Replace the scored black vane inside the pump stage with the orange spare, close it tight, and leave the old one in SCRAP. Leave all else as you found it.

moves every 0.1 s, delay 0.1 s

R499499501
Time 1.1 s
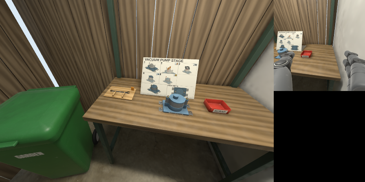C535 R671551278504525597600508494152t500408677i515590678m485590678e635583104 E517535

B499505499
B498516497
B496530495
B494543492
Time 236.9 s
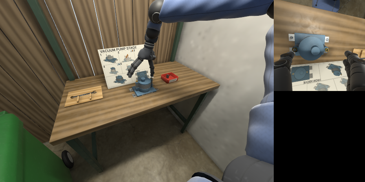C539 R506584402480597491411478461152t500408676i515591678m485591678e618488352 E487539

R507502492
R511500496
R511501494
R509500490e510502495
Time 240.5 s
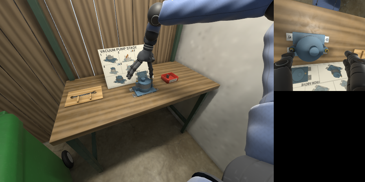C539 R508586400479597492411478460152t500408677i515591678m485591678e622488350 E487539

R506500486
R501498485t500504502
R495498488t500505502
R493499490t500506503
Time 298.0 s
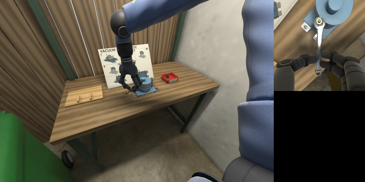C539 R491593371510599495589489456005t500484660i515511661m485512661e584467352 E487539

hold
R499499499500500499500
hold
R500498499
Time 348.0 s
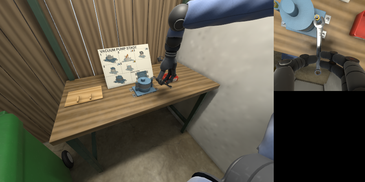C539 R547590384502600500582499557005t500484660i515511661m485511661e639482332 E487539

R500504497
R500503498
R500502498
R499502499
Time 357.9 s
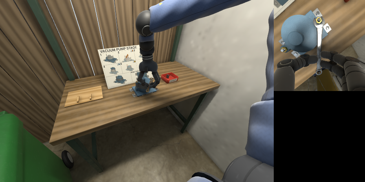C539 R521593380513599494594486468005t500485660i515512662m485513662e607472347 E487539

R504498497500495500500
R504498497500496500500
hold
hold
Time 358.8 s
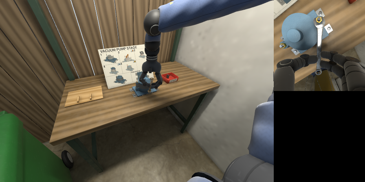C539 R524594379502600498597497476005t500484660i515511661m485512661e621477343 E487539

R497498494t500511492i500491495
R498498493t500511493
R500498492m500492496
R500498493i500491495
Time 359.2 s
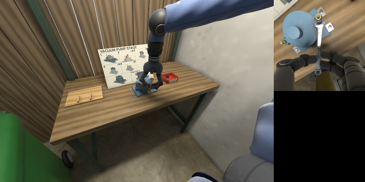C539 R524593377501600499597499476005t500484660i515511661m485512661e623477342 E487539

R500498496
hold
hold
R499487499e501494494
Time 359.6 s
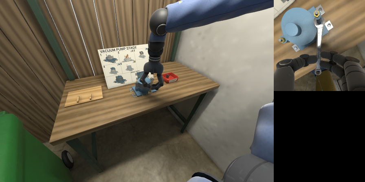C539 R524593376501600499597499475005t500484660i515511661m485511661e623477342 E487539

R497476499e499489491
R485474498500502500500e490487497
R473479500500505499500
R463488501500508499500
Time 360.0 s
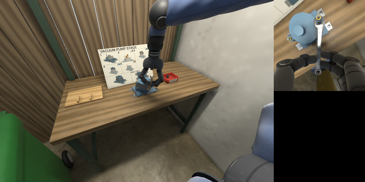C539 R519585376501600499596499473005t500484660i515511661m485511661e617471341 E487539

R457495501499509499500
R457499501499509499500e461496517
R456498501500509500500e462496515
R457498500500509500500e463499515
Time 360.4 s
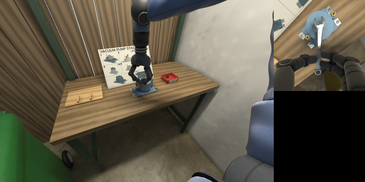C539 R501583377503600497592497460005t500484660i515511661m485511661e599468348 E487539

R457498500500510500500e463501514
R456499501500510500500e462502514
R456499501500509500500m500493497e462503513
R457499501500509500500e462503511
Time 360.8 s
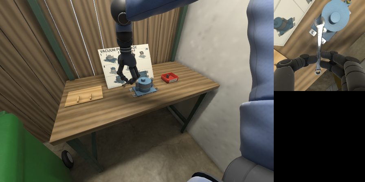C539 R482583378503600497585496447005t500484660i515511661m485511661e581467353 E487539

R457499501500509500500
R456498501500509500500
R456499501500509500500
R457499501500509500500
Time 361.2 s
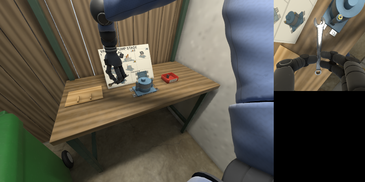C539 R463583379503600495576494435005t500484660i515511661m485511661e563469357 E487539

R457498500500509499500e459505504
R457499500500510499500e458505503
R456499501500510500500e459507503
R456499501500509500500
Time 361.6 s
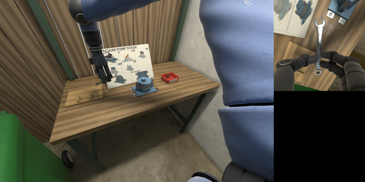C539 R444583380504600494566493425005t500484660i515511661m485511661e544471358 E487539

R457499501500509500500
R457499501500509500500e456502493
R457499501500509499500e454497486
R456499500501509499500e454504489
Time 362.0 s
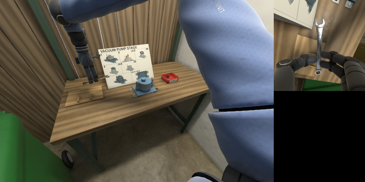C539 R425583381504600493554491416005t500484660i515511661m485511661e524472355 E487539

R458503501501509500500e458512495
R464514501500508500500
R472525501500506500500
R483535500
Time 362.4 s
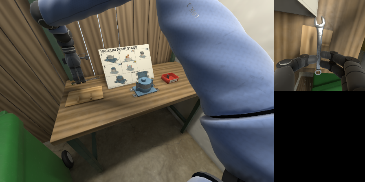C539 R408588382505600492543491410005t500484660i515511661m485511661e508479354 E487539

R494539499501501501500
R500538499
R501534499
R501524499
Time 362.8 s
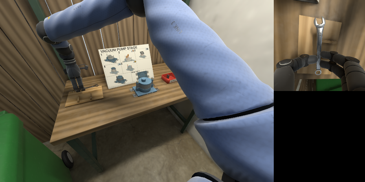C539 R405605382504600492541491409005t500484660i515511661m485511661e506489360 E487539

R500515499
R500509498
R500507499
R500506499
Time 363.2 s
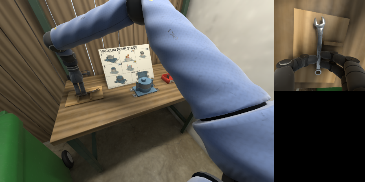C539 R405612382504600492541491409005t500484660i515511661m485511661e506493362 E487539

R500507499
hold
R500501499
hold
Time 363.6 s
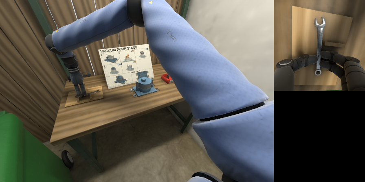C539 R405614382503600492541492409005t500484659i515511661m485511661e506494363 E487539

hold
R500499499
hold
Rt500511492i500491495
hold
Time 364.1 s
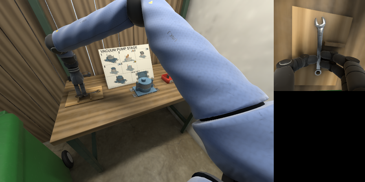C539 R405614382504600492541491409005t500484659i515511661m485511662e506494362 E487539

hold
hold
hold
hold
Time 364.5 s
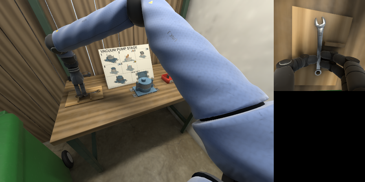C539 R405614382504600492541491409005t500484659i515511661m485511662e506494362 E487539

Rt500508495i500494497m500496498
Rt500502498i500498499m500499499
Rt500499500i500501500m500501500
Rt500497500i500503500m500503500
Rt500496500i500504500m500504500
Rt500495500i500507500m500507500
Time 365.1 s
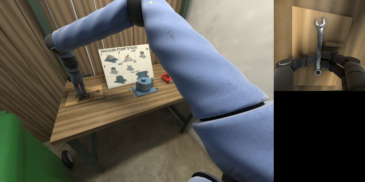C539 R405614382504600492541491409010t500482659i515514661m485514661e506494362 E487539

Rt500492499i500510499m500510499
Rt500495500
Rt500497500i500505499
hold
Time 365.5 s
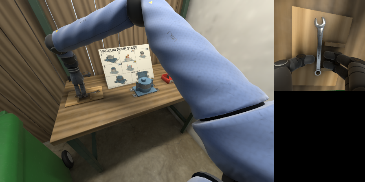C539 R405614382504600492541492409025t500475659i515523660m485523661e506494362 E487539

hold
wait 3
R500488499t500497500i500504500m500504500
R500476499t500488501i500512501m500512501
R501464497501502501500t500487504i500513504m500513504
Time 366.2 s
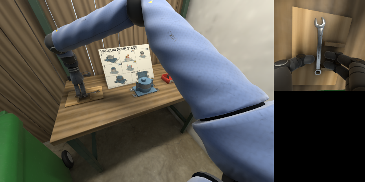C539 R405611382504600492541491409029t500474659i515525660m485525661e507491361 E487539

R503459495502504502500t500490503m500510503
R507462493503508504500t500496502
R510469491505512507500
R511472490506514508500e540488506
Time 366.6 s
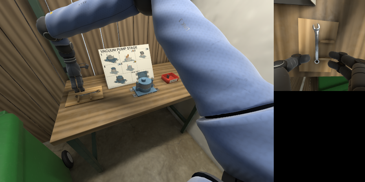C539 R407595380498600497533498406053t500462662i515536664m485537664e519483361 E487539

R511471489506515508500t500500499
R511471488506515508500t500499500
R511472488506514508500
R510474489506513508500t500500501
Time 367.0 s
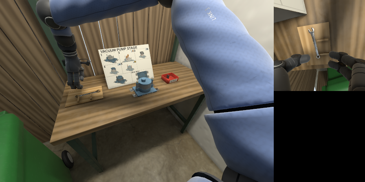C539 R412583376485599509510511401053t500461662i515537664m485537664e535477362 E487539

R508477490505512507500
R506482492504509505500
R504486494503506504500
hold
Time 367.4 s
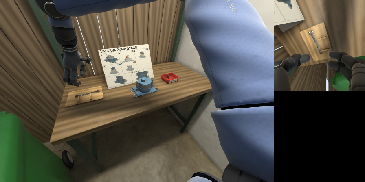C539 R415574372478595520492519402053t500462663i515537664m485537664e543474361 E487539

R500497498500501500500
hold
hold
hold
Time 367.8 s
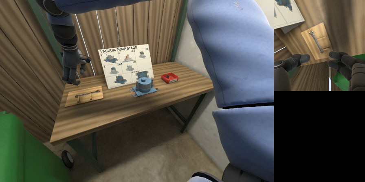C539 R416572372477595521490519402053t500462663i515537664m485537664e543474360 E487539

hold
hold
hold
hold
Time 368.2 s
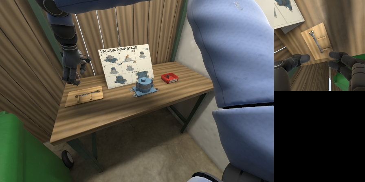C539 R416572372477595521490519402053t500462663i515537664m485537664e543474360 E487539

hold
hold
hold
hold
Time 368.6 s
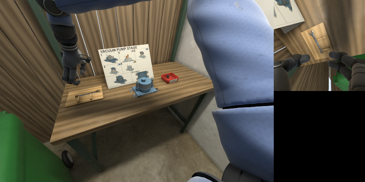C539 R416572372477595521490519402053t500462663i515537664m485537664e543474360 E487539

done
